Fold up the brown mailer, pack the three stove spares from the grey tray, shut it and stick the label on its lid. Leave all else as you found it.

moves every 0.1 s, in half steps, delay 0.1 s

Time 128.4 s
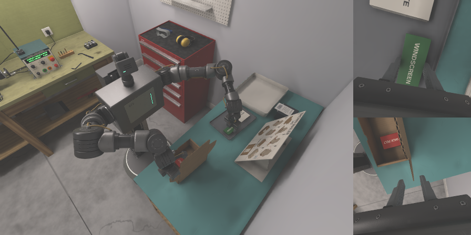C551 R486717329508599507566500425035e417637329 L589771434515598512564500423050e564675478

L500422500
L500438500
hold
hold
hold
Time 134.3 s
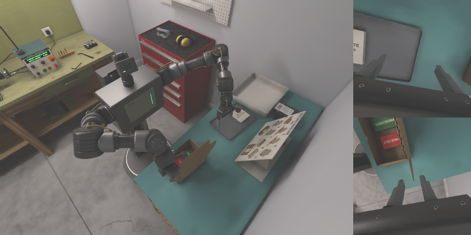C551 R486717329508599507566500425035e417637328 L574750433508598482422494437110e561666505

L587508579498502502500
L587512577498504502500
L587518577497504503500
L587526577
L587530577498500500500
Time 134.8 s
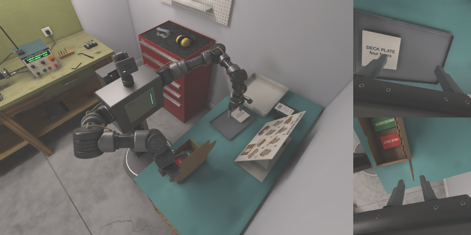C551 R486717329508599507566500425035e417637328 L595752453504598479421490439110e560673518

L581528570
L553518545500500500500
L523506519
hold
hold
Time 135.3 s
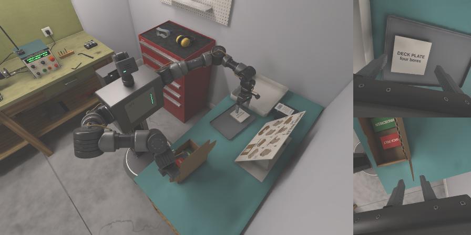C551 R486717329508599507566500425035e417637329 L611758467502597478421488440110e560677519

hold
hold
L500522498e502516502
L499542496500498500500e505534503
L497556497500496500500
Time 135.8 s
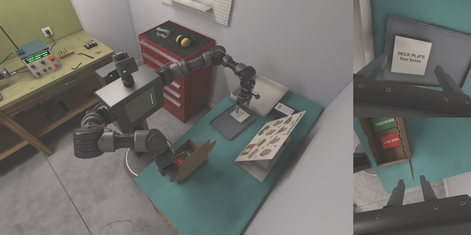C551 R486717329508599507566500425035e417637329 L611759466503598478421489440110e561678519

L500552498
L500546500
L498534500
L492518494
L488508490502500498500
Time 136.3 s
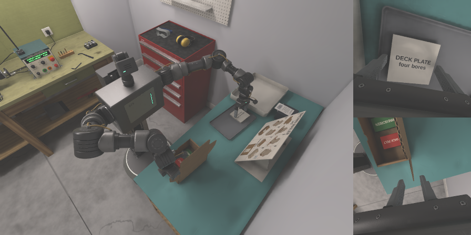C551 R486717329508599507566500425035e417637328 L610771466503598478422489438110e562685518

L490508492508498490500
L495512495513496483500
L498510498511496485500
hold
hold
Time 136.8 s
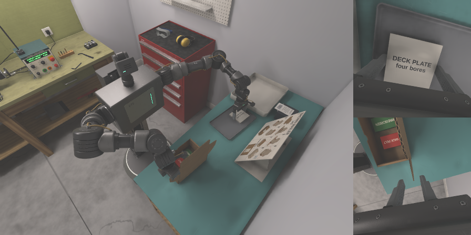C551 R486717329508599507566500425035e417637328 L609773465512598485423500436110e562685518

L500500500
L500500500500500500482
hold
hold
hold
L500496500
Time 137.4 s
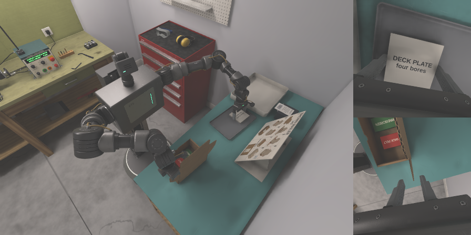C551 R486717329508599507566500425035e417637328 L609773465513598485423500436108e562685518

L500488500
L500472500
L500442500
L498418500
L498436498
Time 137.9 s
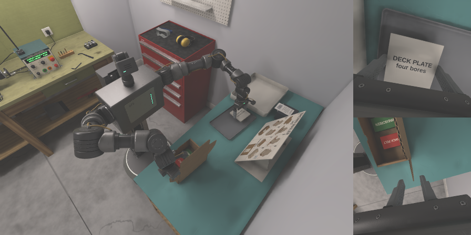C551 R486717329508599507566500425035e417637328 L609766465513598485423500436108e561683519

L498470498
hold
hold
hold
L470480474
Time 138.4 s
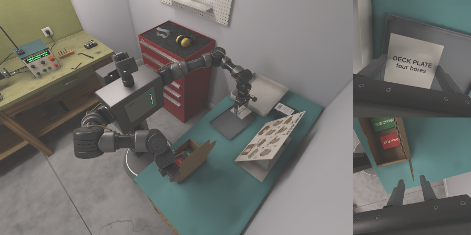C551 R486717329508599507566500425035e417637328 L609760465512598485423500436108e561680520

L439460448e498476492
L419450430500500500500e499468486
L416454429e502468473
L415464425
L415476423
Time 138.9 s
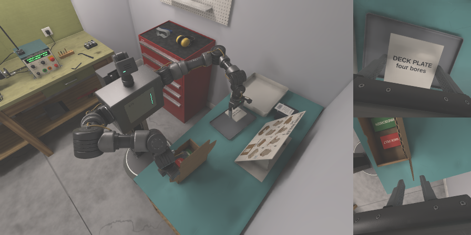C551 R486717329508599507566500425035e417637329 L591751449513598485423501436108e561674515

L415488423e506468445
L413494421500498502500e505464433
L412496419e504464425
L412498419e505476421
L413498421e502478416
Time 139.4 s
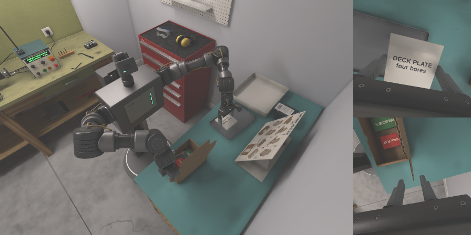C551 R486717329508599507566500425035e417637329 L570749430513598486424501435108e562667499

L415498421e498478410
L415498421e493478403
L413498421e488482402
L413498421e481482398
L415496421e474484395
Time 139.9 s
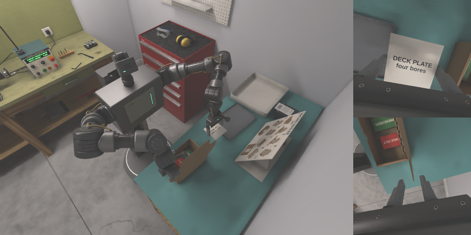C551 R486717329508599507566500425035e417637328 L551749413513598486424500435108e561663480

L415496421e471486398
L413498423e463488398
L413498423e456490397
L413496423e451492400
L413496421e445494402
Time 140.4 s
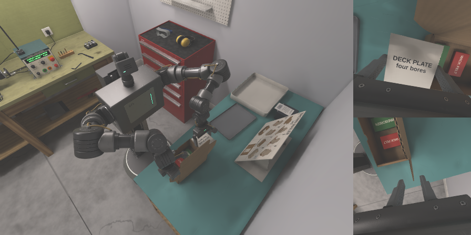C551 R486717329508599507566500425035e417637329 L528749391512598486424500435108e550659449

L413498423e440494407
L413498425
L416502427
L421522432
L433546441
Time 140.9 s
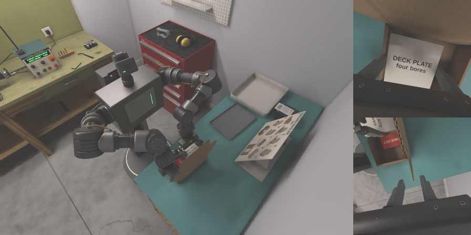C551 R486717329508599507566500425035e417637329 L509749375512598486424500435108e538659431

L459578464
L482596486498498500500
L498582498
L502550502
L502522502
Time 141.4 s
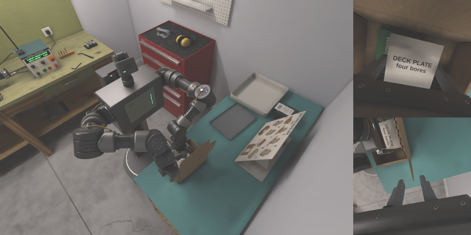C551 R486717329508599507566500425035e417637329 L502768368512598486425500434108e531674418

L498510502500502500510
hold
L500500500500500500500
hold
hold
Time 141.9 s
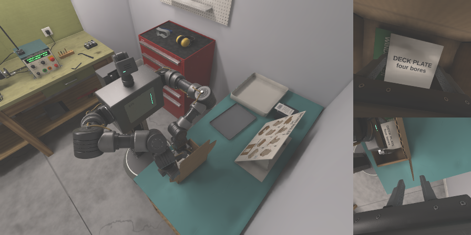C551 R486717329508599507566500425035e417637329 L502769368512598486424500435110e531675417

hold
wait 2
L500458502e495464507
L503416503e496432519
L510392510
L521400522500504500460e508420545
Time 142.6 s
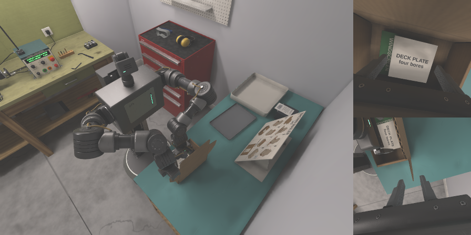C551 R486717329508599507566500425035e417637328 L503757369512598485424500435110e531665421

L541414538504524499460e524426562
L558430550508550500460e540438579
L571446560512576499460
L574456563512592499460
L574460565513600501460
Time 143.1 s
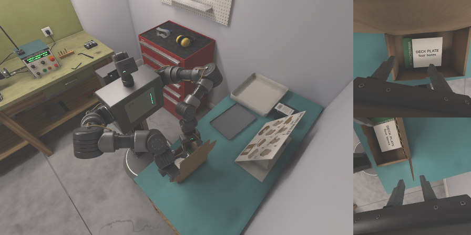C551 R486717329508599507566500425035e417637328 L515741379508599487405503468069e538652435

L573460561509604502473
L575454553507604503500e527472584
L578448538505602503500e511468565
L575440506503598503500e490466529
L567438471501586504500e473468490
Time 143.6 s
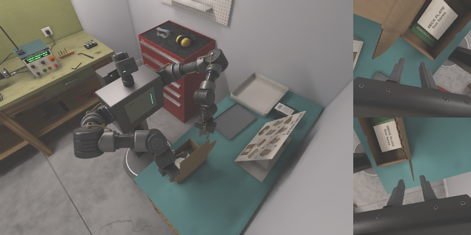C551 R486717329508599507566500425035e417637328 L535728392495600492418501558035e546644458

L559436444500556502500
L551440435
L533460454
L514484480
hold
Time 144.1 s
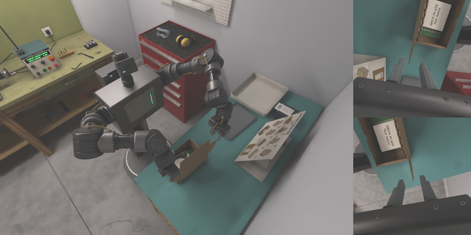C551 R486717329508599507566500425035e417637328 L545717380492599494435499576035e538639448

hold
hold
hold
hold
L498502498
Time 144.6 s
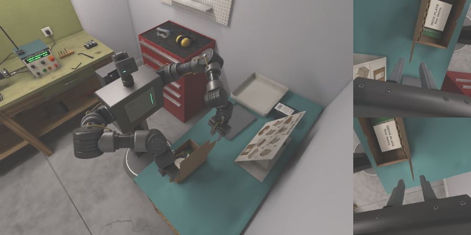C551 R486717329508599507566500425035e417637328 L545717380492599493435500576035e537639448

hold
hold
L500500500
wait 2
R502528502500500502500 L498528498500500502500
R506556501502500502491 L497556497502500502491
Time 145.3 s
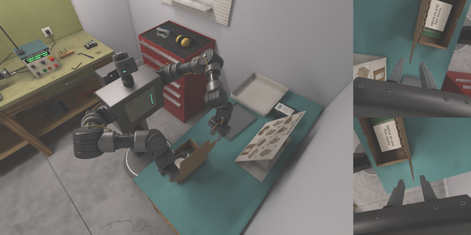C551 R486717329508599507566500425035e418638328 L545717380492599493435500576035e538640447

R506568501 L497568495
R506556501502500502465 L499556494500500502465
R500532502 L495530497
L497510503
R498500502
